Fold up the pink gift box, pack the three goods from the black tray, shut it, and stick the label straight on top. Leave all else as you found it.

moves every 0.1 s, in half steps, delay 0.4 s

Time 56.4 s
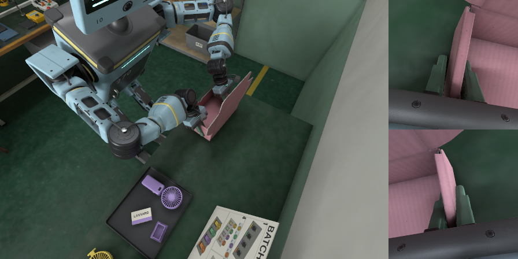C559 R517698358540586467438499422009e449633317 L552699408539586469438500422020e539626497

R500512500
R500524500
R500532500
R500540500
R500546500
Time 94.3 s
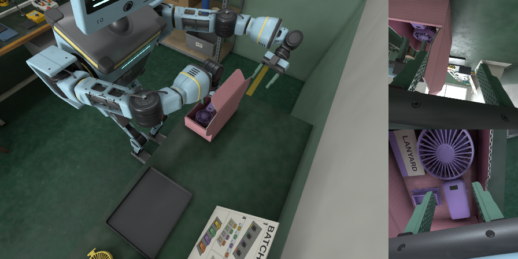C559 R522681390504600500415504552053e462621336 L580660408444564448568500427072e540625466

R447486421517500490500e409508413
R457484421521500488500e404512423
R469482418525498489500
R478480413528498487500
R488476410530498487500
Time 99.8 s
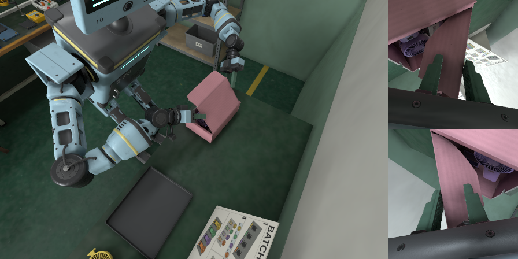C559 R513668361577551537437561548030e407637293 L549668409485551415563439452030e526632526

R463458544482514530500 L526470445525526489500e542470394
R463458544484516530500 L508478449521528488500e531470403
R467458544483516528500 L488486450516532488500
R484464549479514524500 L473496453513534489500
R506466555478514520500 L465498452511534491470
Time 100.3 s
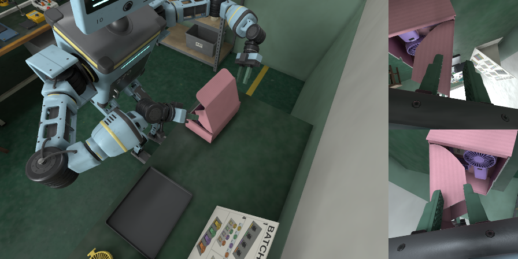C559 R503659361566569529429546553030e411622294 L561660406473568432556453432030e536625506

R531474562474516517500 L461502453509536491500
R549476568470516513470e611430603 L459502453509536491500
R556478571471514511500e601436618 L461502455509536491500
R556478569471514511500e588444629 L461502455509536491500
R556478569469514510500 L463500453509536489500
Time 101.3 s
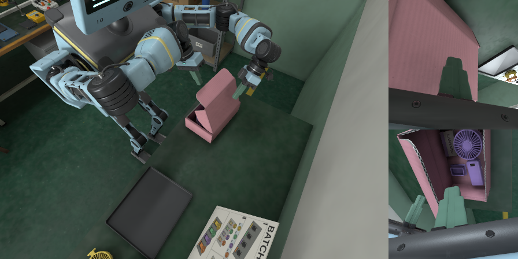C559 R514643393541588476430547554000e456590342 L545658380456585473493467406000e539618463

L500500500500500500500
hold
Re506512497
Re513528493
Re515536492
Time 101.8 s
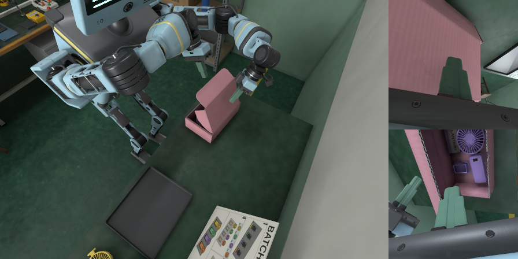C559 R516642397538587470431549554000e457590346 L544658378455586477487468406000e538617461

R509502491504500504500 L492506503500502500500
R521500476507502509500 L477512509
R523506472507504509500 L475514511500502500500
R518512482 L483508508
R504526496495500493500 L491502507498504500500
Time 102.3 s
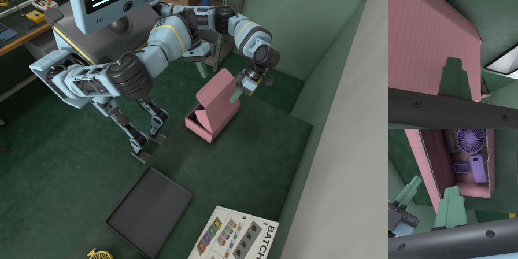C559 R516642397538588471431548554000e460596344 L543658378455586477487468406000e538617462

R489544509486500482500 L489504509496508498500
R482558514481500476500 L484506512496512496500
R485562510477500471500 L484508512494514495500
R494562503479500473500 L486508513494514497500
R500564498479500473500 L486508513496514498500
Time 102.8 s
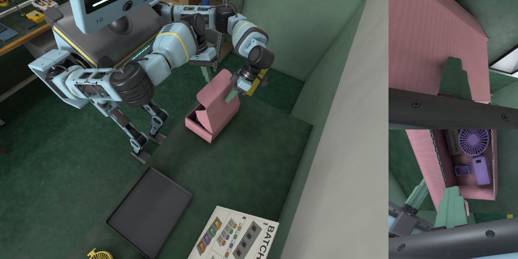C559 R519647394538587470432549554000e460598343 L539660380456587477483467407000e539618466

R507562493482500478500e518536518 L486508513496514498500
R514556487488500484500e517546510 L486510513496512498500
R516550486493502491500 L486512513494514495500
R513542489 L486516513493518495500
R507538493498500498500 L484522512491522493500
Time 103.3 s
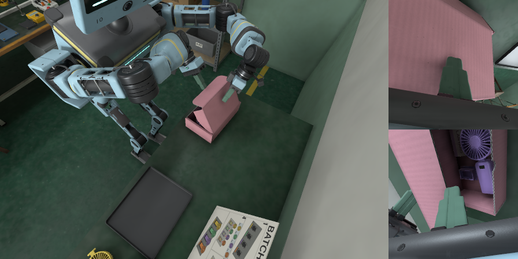C559 R517662396556570456445571544000e464603349 L536662382457588477472463411000e540619469

R505534494 L486528513491524493500
R502530496 L488532513491524493500
R502528498 L491534511489524491500
R500524500 L495534509489524491500
R498518504e504520502 L497534508491522491500e501512508
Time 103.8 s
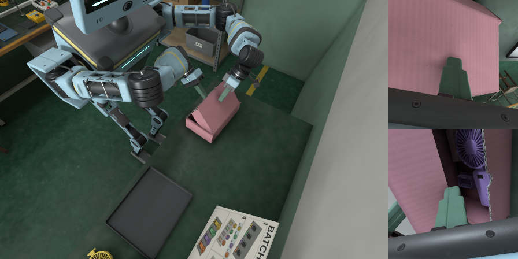C559 R519674394559565453449576541000e466611350 L532665385459588476457458420000e540622473

R491514507e502524502 L497534506493518491500e501510510
R487510511e501514508 L500532504493516493500e501512508
R491506509 L500524502494512495500
hold
L504510500
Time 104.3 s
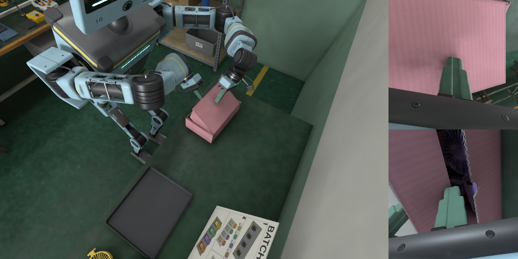C559 R518680395559565453449576541000e468616351 L530671387460588476439455435000e541625476

R502498498
hold
R484488484504500504500 L502516504
R454474462511498513500 L497524510500496498500
R447468436514498518500 L492532513
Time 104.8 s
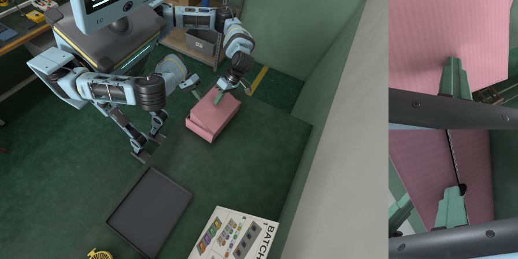C559 R516682396559565453449576541000e468617352 L529673387461589476434454441000e541626477

R458472413512500516500 L490536513
R471480400509502513500 L491536511
R478482393507502511530 L493534509
R478484395507500509500 L496522504502500500500
R478486395507500509500e413484414 L498516502
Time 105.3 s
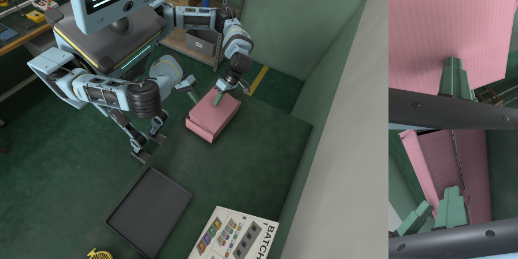C559 R507677388553574460441567545000e460612335 L528677389462589474435454440000e541629480

R473490398505502507500 L500512502
R471490400504502504500 L500506502
R465494399 L506486501502502498500
R461496401498502500500 L516456500505504494500
R457498400496502496500e395502452 L530446499507508489500
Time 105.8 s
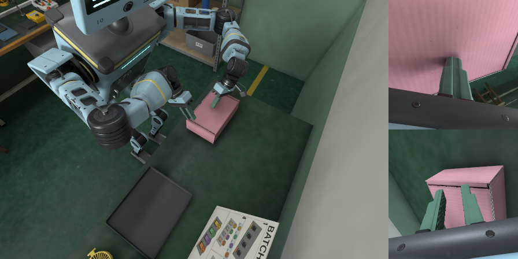C559 R502673359546581464436558550030e439609310 L527683390462589475435455439000e541631480

R455500402495500493500 L540462507512514483500
R453502402495500493500 L543480513515518478500e499466474
R453502402495502493500 L547488515517518476530e497464475
R451500402493502491500 L548492518517520474500
R453500404493502491500 L549490516515520474500
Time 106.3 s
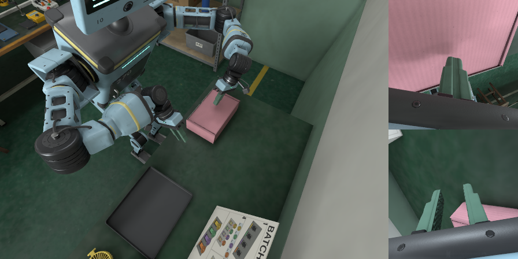C559 R491671332546581463437559550030e411611295 L532675390466592480429461441000e541625477

R451506404495502493500 L546494517517520474500
R451502404493502491500e392524510 L548490518517520474500
R448506405493500491500 L535492512512514481500
R446506407493500491500 L517496506505506491500
R442510409493502491500
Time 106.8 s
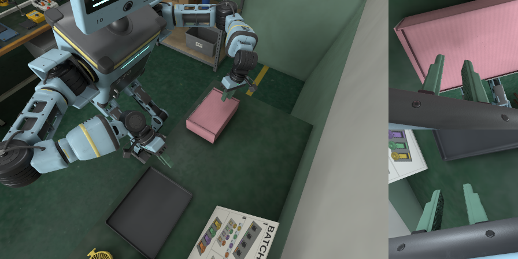C559 R478672305551575459442566548030e380618291 L544672395486599498414487451030e540618471

R442510411493502489500
R440512409491502489500
R440512411491500491500
R440512413491500491500
R438512410493502489500
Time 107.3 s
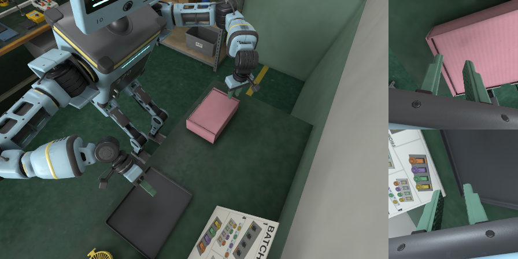C559 R463674279557568453448573543030e354626297 L550671397497600506409500458030e539616469

R438512408493502489500e458516531
R440512411491502491500e467514524
R438512410491502491500e478510518
R438514412493502489500e487502511
R453508432495502491500e493500505
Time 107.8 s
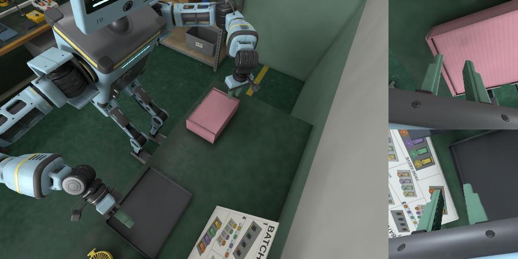C559 R447677255562559448455581538030e339631306 L550671397497600506409500458030e539616469

R478502467
R497500494498500500500
hold
hold
R502502496
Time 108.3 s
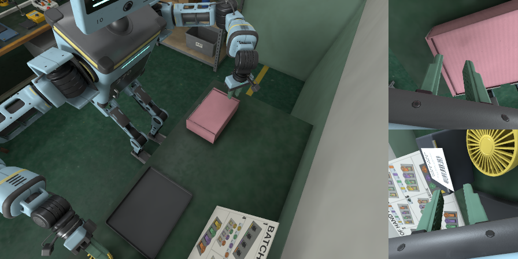C559 R432680234566551444462586533030e336632309 L550671397497600506409500458030e539616469

R517510476
R531520455
R536518454
R530510465500500500470
R518502482
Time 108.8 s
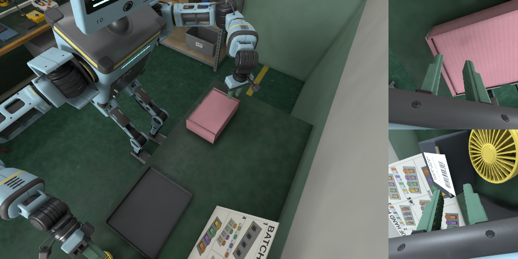C559 R433680233566550444462586533030e338631307 L550671397497600506409500458030e539616469

R507498493
R502496496
R498506500
R498508500
R498504500
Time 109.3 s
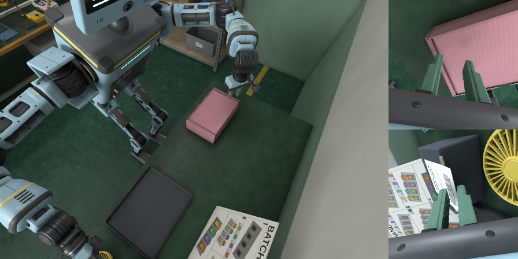C559 R440683225566550444462587532003e347629301 L550671397497600506409500458030e539616469

R502494496
R507480493
R514458487
R517446488
R517428494
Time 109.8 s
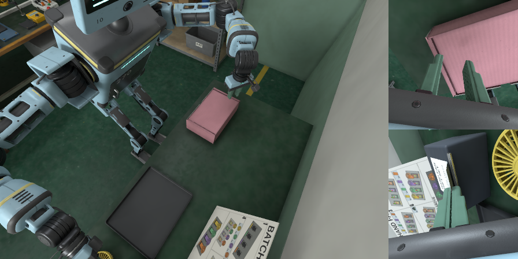C559 R440681225566550444462587532000e347629301 L550671397497600506409500458030e539616469

R518416504500500502500
R527430531502500502500
R535458562504498502500
R543482583502498504500
R545494596502498504500
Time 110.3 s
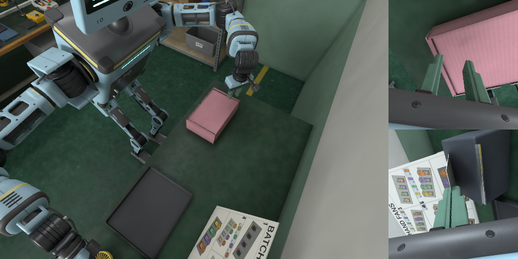C559 R444667222566550444462586533000e348628301 L550671397497600506409500458030e539616469

R549498602504498504500
R548500604506498505500
R548500604504498504500
R549502602504498504500
R549500602504498504500e540482481 Le502500500
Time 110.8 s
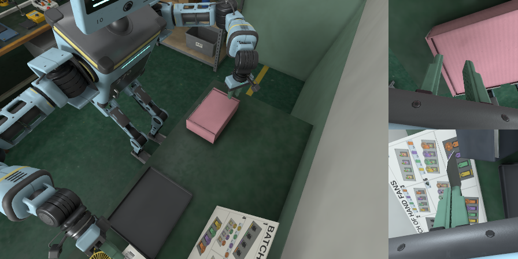C559 R455659242565554446459584534000e348627301 L550671397497600506409500458030e539616469

R549500602504498504500e549476479 Le502500500
R549500600504498504500e559476479 Le502500500
R549504598504498504500e571476478
R553500599
R557498599502496502500
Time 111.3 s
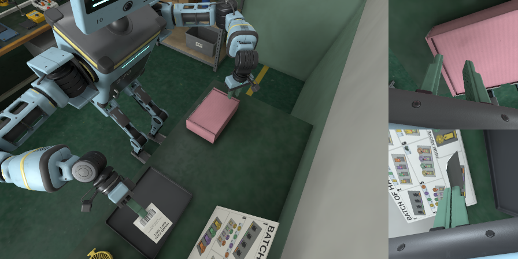C559 R468658270563558449455582536000e357623296 L550671397497600506409500458030e539616469

R557500595
R559502595e615470495
R562502594500498500500
R562498592
R562500594500498502500
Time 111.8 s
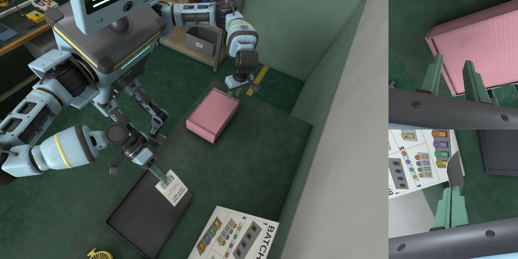C559 R482658297563560451452580537000e381617291 L550671397497600506409500458030e539616469

R562502594500496500500e619482532
R557502595
R553502597498498498500
R549504598498498498500
R547504600496498496500e602500562
